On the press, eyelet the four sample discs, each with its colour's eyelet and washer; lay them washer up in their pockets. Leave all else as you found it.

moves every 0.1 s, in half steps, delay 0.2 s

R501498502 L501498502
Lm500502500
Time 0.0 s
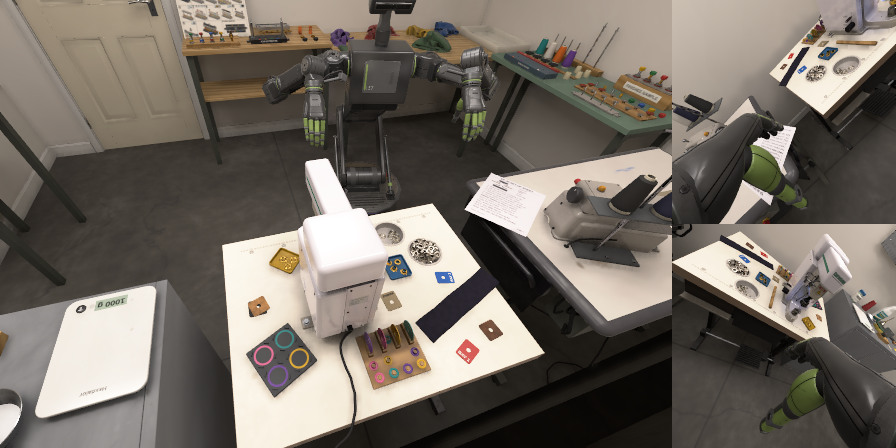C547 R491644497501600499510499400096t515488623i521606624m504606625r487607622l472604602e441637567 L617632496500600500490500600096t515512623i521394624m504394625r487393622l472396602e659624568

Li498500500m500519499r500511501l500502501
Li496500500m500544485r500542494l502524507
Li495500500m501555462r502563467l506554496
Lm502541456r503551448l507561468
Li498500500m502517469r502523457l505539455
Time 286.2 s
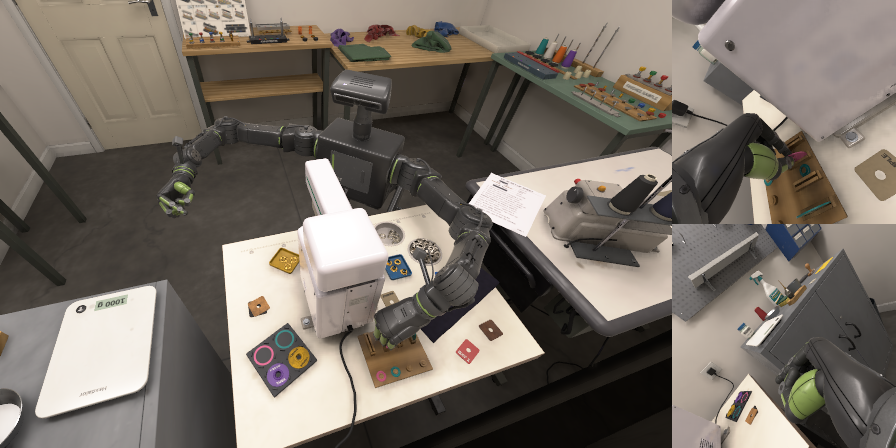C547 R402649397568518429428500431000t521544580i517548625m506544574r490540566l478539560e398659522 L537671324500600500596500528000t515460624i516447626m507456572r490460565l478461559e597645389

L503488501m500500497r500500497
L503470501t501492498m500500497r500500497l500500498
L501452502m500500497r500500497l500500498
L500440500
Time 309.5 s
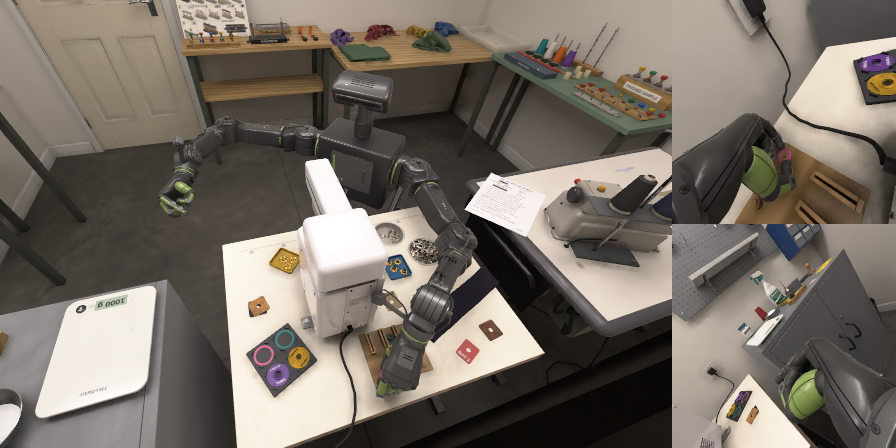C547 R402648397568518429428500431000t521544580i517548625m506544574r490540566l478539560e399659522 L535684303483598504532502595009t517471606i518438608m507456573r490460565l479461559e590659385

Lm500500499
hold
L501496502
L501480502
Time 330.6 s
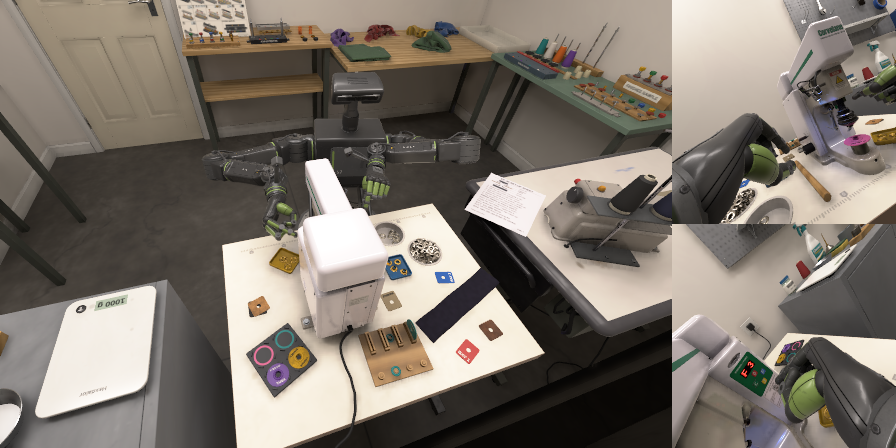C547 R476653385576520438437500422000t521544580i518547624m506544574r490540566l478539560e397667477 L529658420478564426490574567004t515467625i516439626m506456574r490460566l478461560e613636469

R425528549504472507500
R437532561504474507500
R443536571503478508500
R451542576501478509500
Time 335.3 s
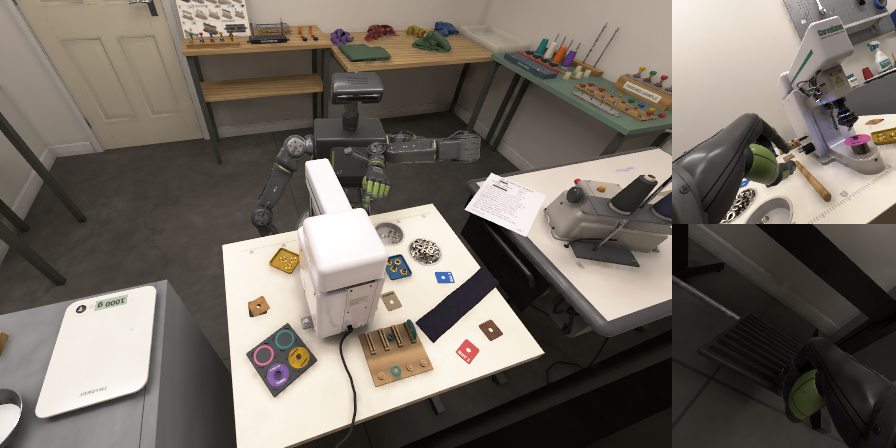C547 R486828413512599490527487405000t521544580i517548624m506544574r490540566l478539560e431729472 L529658420478564426490574567004t515467625i516439626m506456574r490460566l478461560e613635469

hold
R500508500
R501518502
R500524504
R498522504
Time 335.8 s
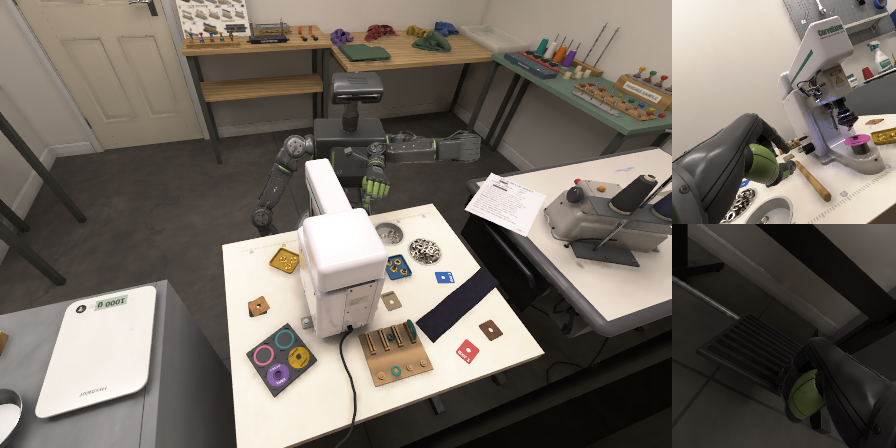C547 R485829412512599490527487405000t521544580i517548624m506544574r490540566l478539560e431729472 L529658420478564426490574567004t515467625i516439626m506456574r490460566l478461560e613635469

R499526506
R496536509i500503501
R497544514
R497546514i499505502
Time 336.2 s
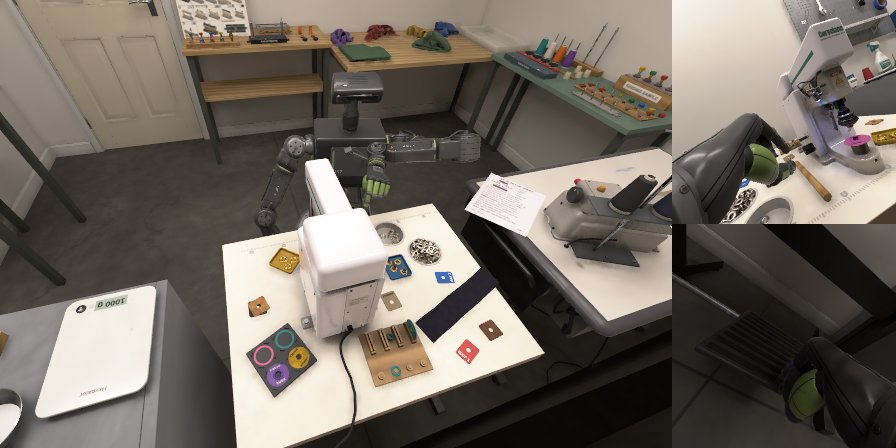C547 R486832412513599489527486405000t521544580i518544623m506544574r490540566l478539560e434732474 L529658421478564426490574567004t515467625i516439626m506456574r490460566l478461560e613635469

R498548515i498509503e536526516
R497548518i498511504
R497540518i497513505
R497534518i497515505
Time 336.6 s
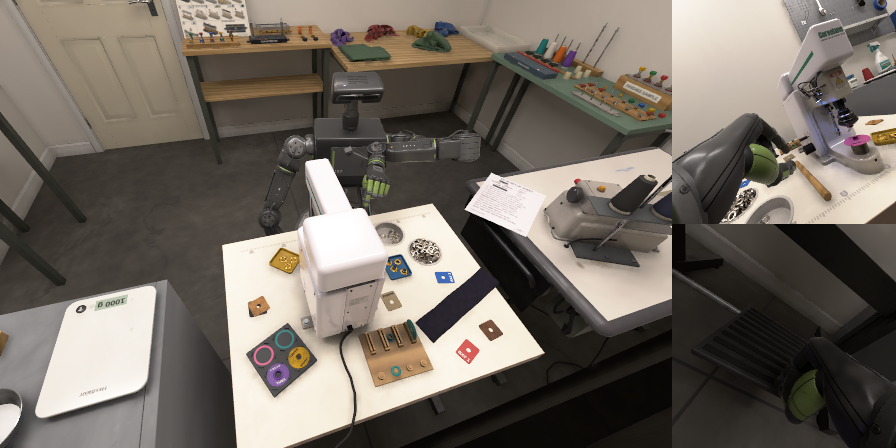C547 R486836412513599489526486405000t521543580i519539621m506544574r490540566l478539560e438736476 L529658421478564426490574567004t515467625i516439626m506456574r490460566l478461560e613635469

Ri497516506
Ri497518506
Ri497519506
Ri497517506
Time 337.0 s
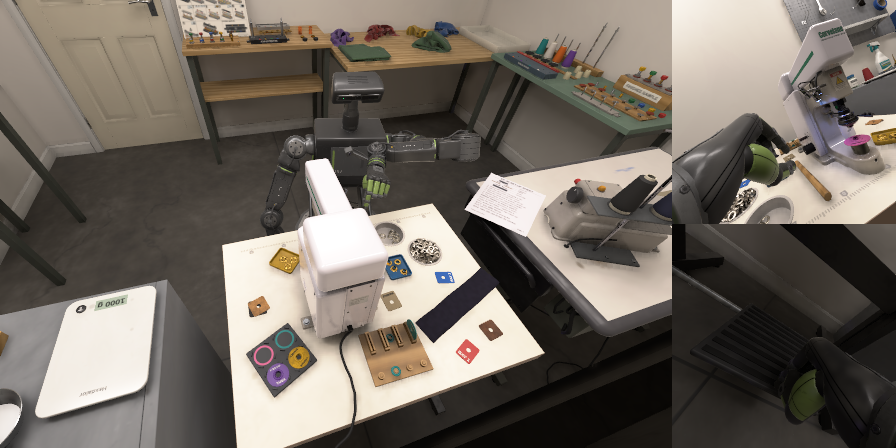C547 R485837412514599489526486404000t521543581i519539621m506544574r490540566l478539560e439736476 L529658421478564426490574567004t515467625i516439626m506456574r490460566l478461560e613636469

Ri496520507
R498528520i496521507
R499510517i496522507
R500490512i496523507
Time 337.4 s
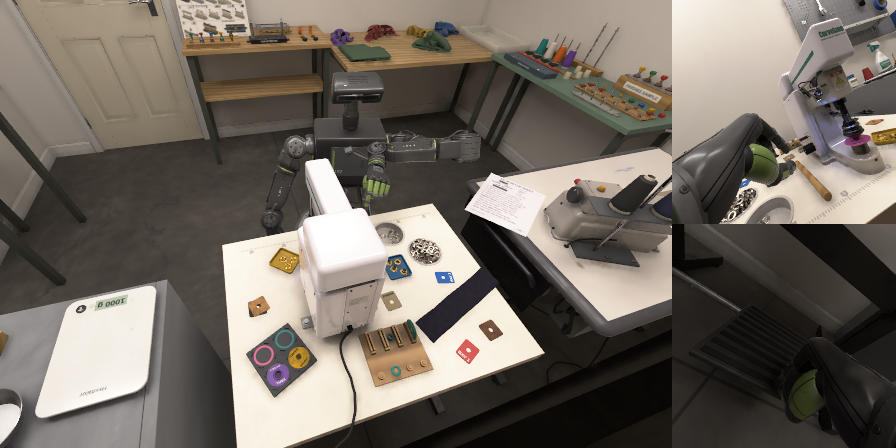C547 R486837411514599489526486404000t521544580i519538620m506544574r490540566l478539560e440736476 L529658421478564426490574567004t515467625i516439626m506456574r490460566l478461560e613636469

R500472504i495525506
R499458503i496524505
R495438508i498514503
R489408512i501494499e433432480
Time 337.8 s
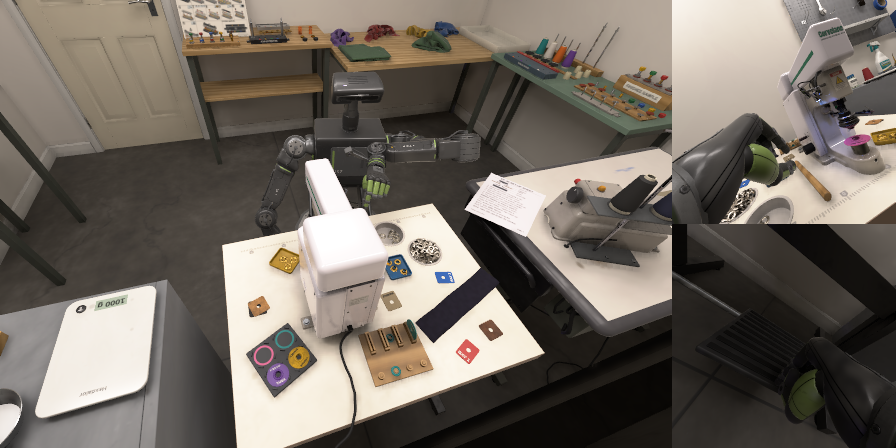C547 R486831412513599490527487405000t521544580i517549625m506544574r490540566l478539560e433731473 L529658421478564426490574567004t515467625i516439626m506456574r490460566l478461560e613636469

R469406529i502488497
R454414543i501491498
R447420547502500499500i501495499
R446418546502502496500
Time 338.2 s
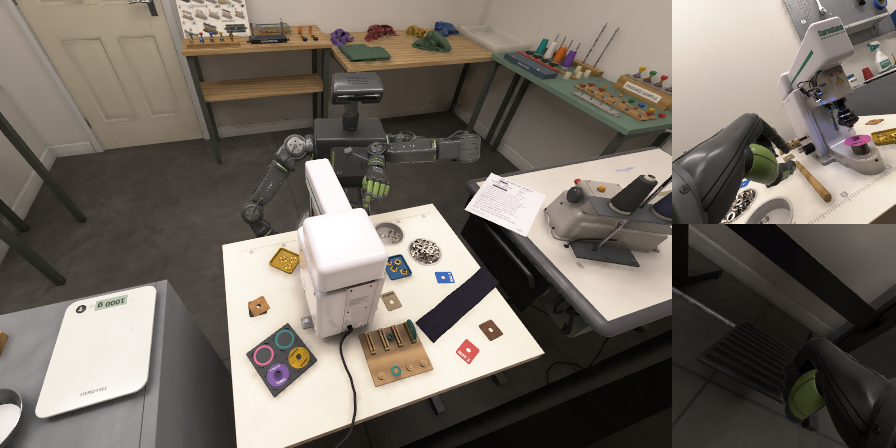C547 R482815415512599490527487405000t521544580i516553626m506544574r490540566l478539560e420719471 L529658420478564426490574567004t515467625i516439626m506456574r490460566l478461560e613635469

R450414536503504493500e433430537
R453408527504506491500e439424538
R459402514505508485500e445424541
R463400504507508481500e454426543
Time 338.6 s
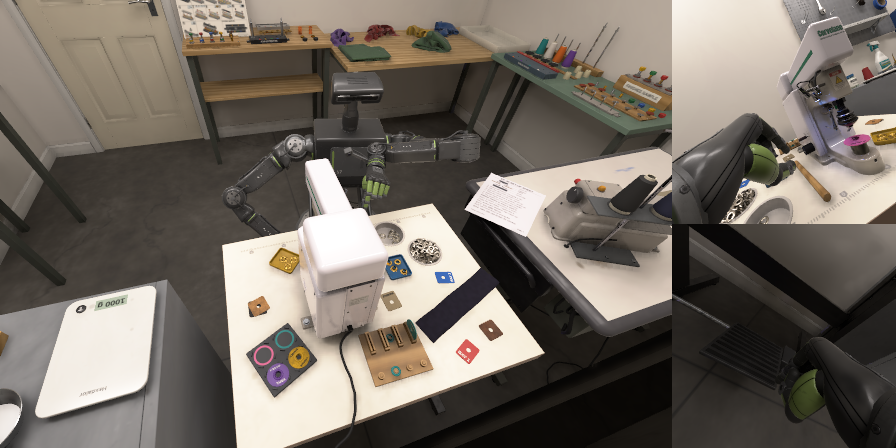C547 R471798425514599491525487404000t521544580i517548625m506544574r490540566l478539560e404705479 L529658420478564426490574567004t515467625i516439626m506456574r490460566l478461560e613635469

R466400498508510479500e460428546
R468400494508512479500
R469398491508512479500
R469398491508512479500
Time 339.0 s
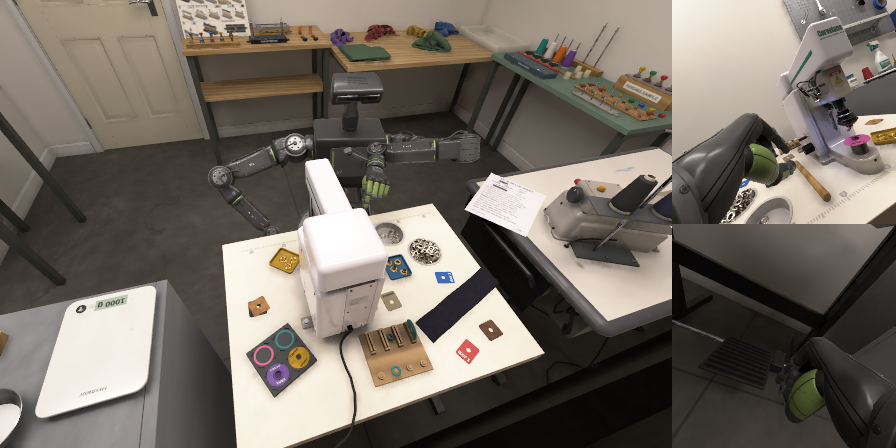C547 R462776426526596494517489402000t521544580i517548625m506544574r490540566l478539560e393689488 L529658420478564426490574567004t515467625i516439626m506456574r490460566l478461560e613635469

R471400492508512479500
R471402492509512476500
R472404494509512476500
R471402492507512477500
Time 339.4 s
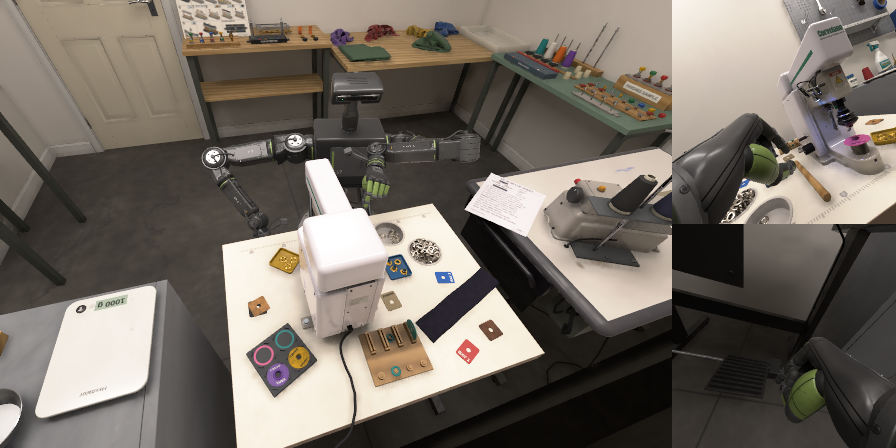C547 R456754424540591496506493400000t521544580i517548625m506544574r490540566l478539560e388678500 L529658420478564426490574567004t515467625i516439626m506456574r490460566l478461560e613635469

R475400494506512475500
R475400494502510473500
R477398493501510471500
R480400491500510469500e500504533
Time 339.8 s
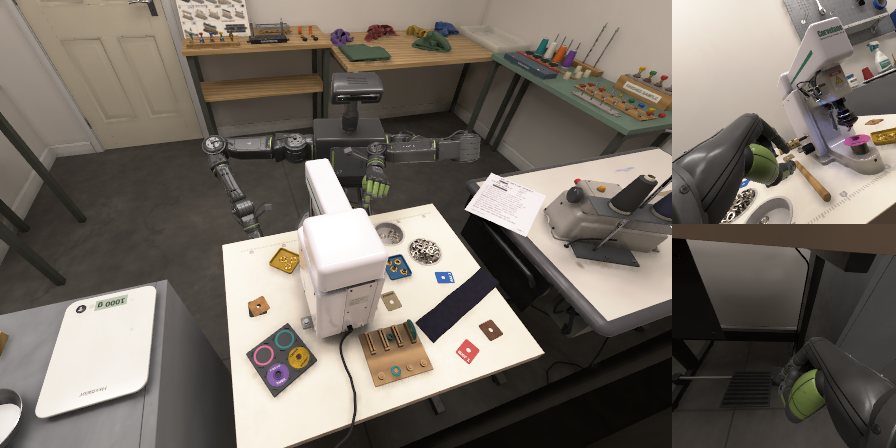C547 R450733423556583496497498400000t521544580i517548625m506544574r490540566l478539560e386674512 L529658420478564426490574567004t515467625i516439626m506456574r490460566l478461560e613635469

R483398492497508469500e502508529
R483398492496508467500e503508524
R482398490496508467500e504508518
R485400491494508468500 L500500500
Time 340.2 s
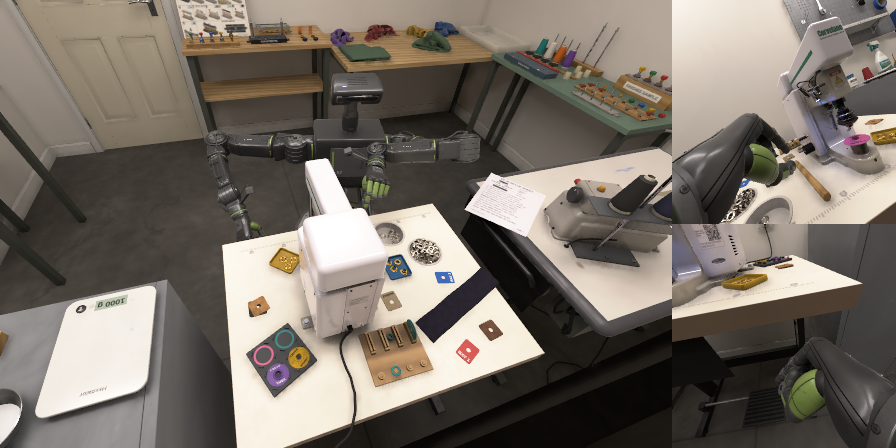C547 R446710421572569491489499401000t521544580i517548625m506544574r490540566l478539560e386674521 L529658420478564426490574567004t515467625i516439626m506456574r490460566l478461560e613636470

R487400487494510468500 L489506497494502499500
R488402481496510467500 L478512495486502497500
R498408466495508470500 L464516492479504497500
R510416449496506474500 L451520490472506494500
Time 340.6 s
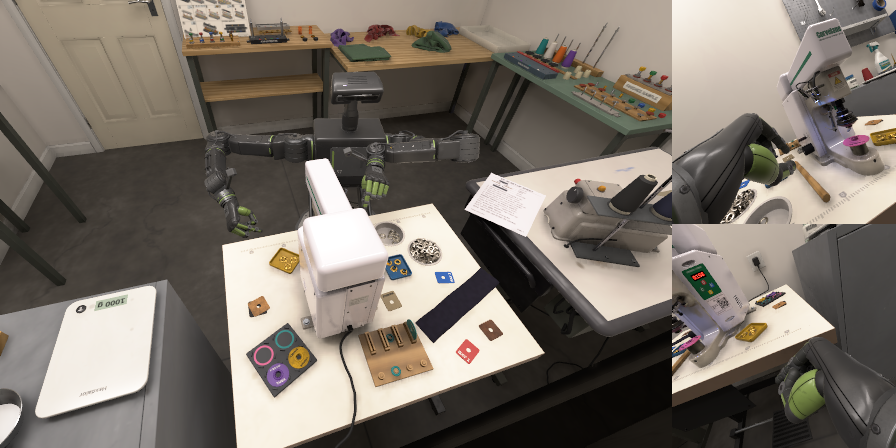C547 R442687419585549484482499402000t521544580i517548625m506544574r490540566l478539560e386675524 L528658420478563425491575566004t515467625i516439626m506456574r490460566l478461560e612636469

R523432431496506479500 L447524491470506493500e428510465
R535446419496506482500 L444526490468506494500e422510466
R543458414495504484500 L444524490468506494500e422516469
R548468414497504488500 L444524490468506494500e425522471
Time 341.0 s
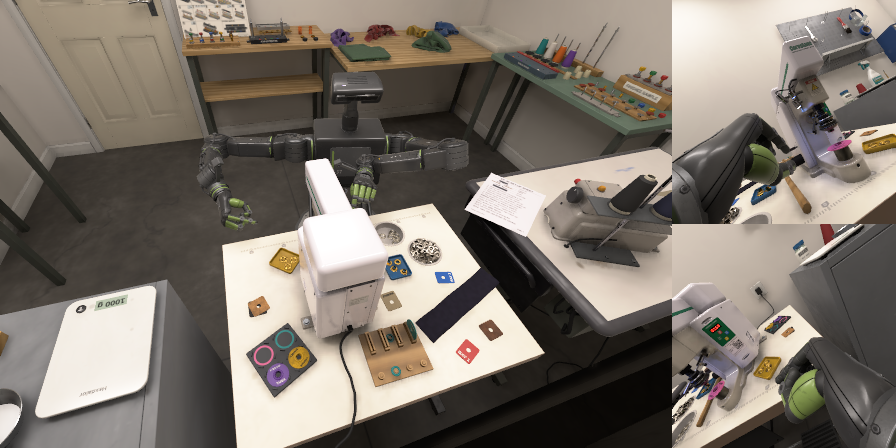C547 R444669408593531478477500403000t521544580i517548625m506544574r490540566l478539560e386674514 L518662418478549416496586551004t515467625i516439626m506456574r490460566l478461560e600638461

R552480418498504489500 L446522489470506493500e436534474
R555490426497502492500 L450520488474506495500e449546475
R546498445497502495500 L461514487482504497500e468548480
R533502465498502497500 L473508484490502499500e486542485
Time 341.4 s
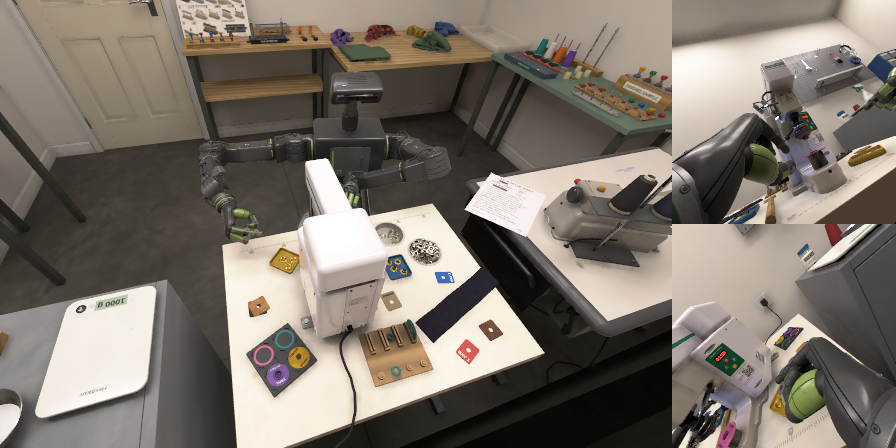C547 R454661390595521476475500403000t521544580i517548625m506544574r490540566l478539560e389670495 L505667415476529407503596529004t515467625i516439626m506456574r490460566l478461560e585643455

R517500485 L486502490e496528490
R505498497
hold
hold
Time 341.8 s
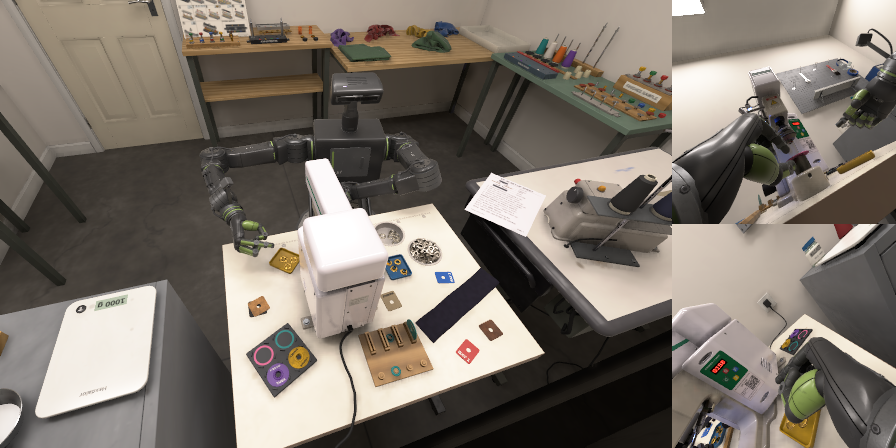C547 R462661381595518475475500403000t521544580i517548625m506544574r490540566l478539560e393669485 L499669412475521405505598520004t515467625i516439626m506456574r490460566l478461560e581652451

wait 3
R502496503
L504498502
R504496502
hold
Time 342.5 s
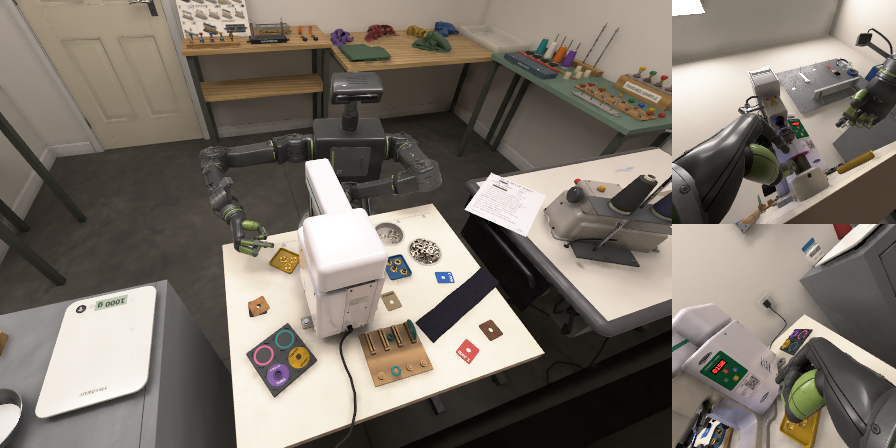C547 R461661381595518475474500403000t521544580i517548625m506544574r490540566l478539560e392669485 L499669412475521405505598520004t515467625i516439626m506456574r490460566l478461560e581652451

hold
L497496492
L495496484e501512497
L496498482e504522495
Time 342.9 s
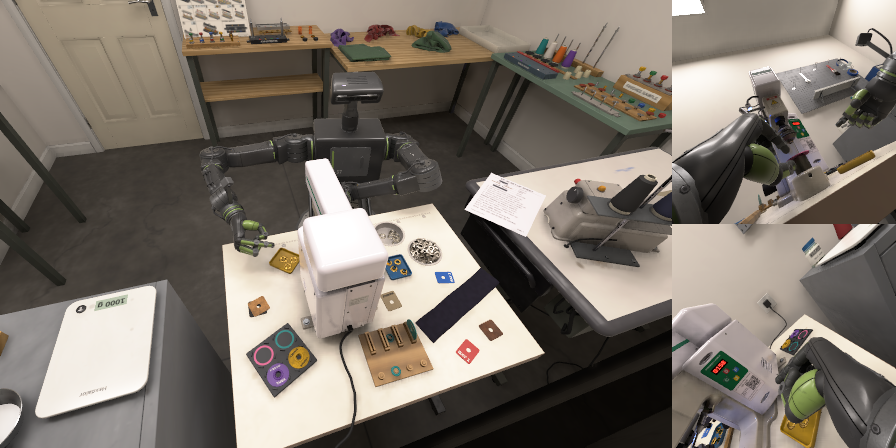C547 R462661381595518475474500403000t521544580i517548625m506544574r490540566l478539560e392669485 L499669412475521405505598520004t515467625i516439626m506456574r490460566l478461560e581652451

L497500483e508522495
L499498491e505514497
hold
R501498502
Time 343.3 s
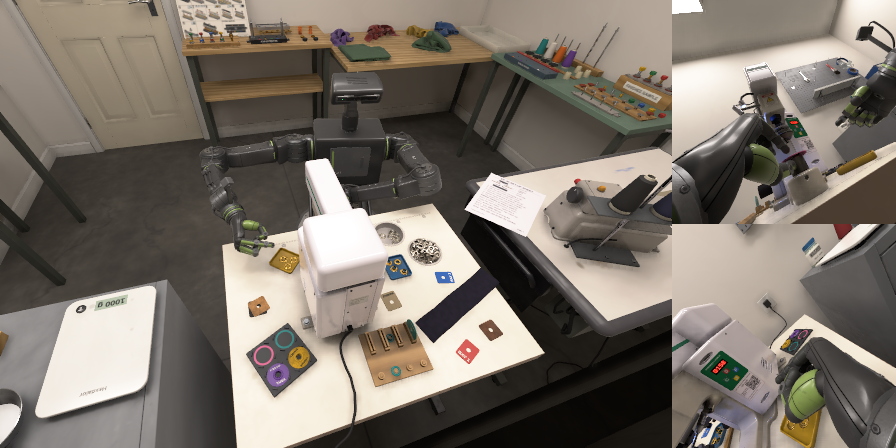C547 R462661381595518475474500403000t521544580i517548625m506544574r490540566l478539560e392669485 L498669408475521405505598520004t515467625i516439626m506456574r490460566l478461560e582655450

Lt500494500i501507500
hold
Lt500493499i501508499
Lt500492499i500506499
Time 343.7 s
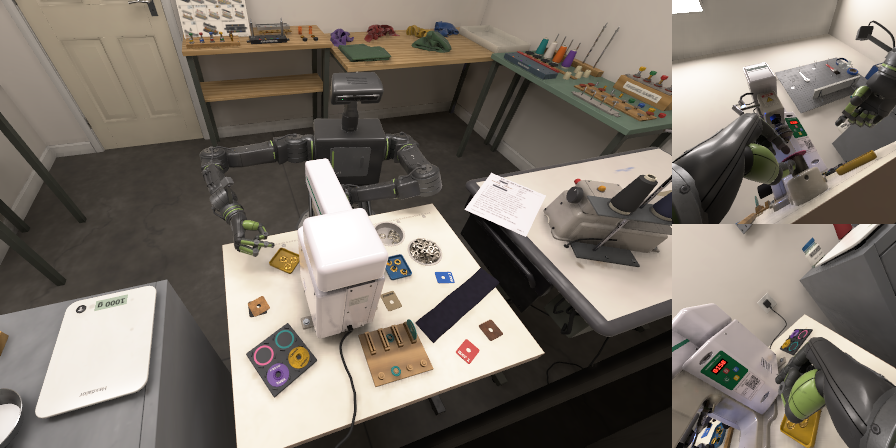C547 R462661381595518475474500403000t521544580i517548625m506544574r490540566l478539560e392669485 L498669408475521405505598520002t515466625i516442626m506456574r490460566l478461560e582656450

Lt500494498i500505498
Lt500491497i501508497m500500497r500500498l501500498
Lr500500497
Lm500500497l501500497
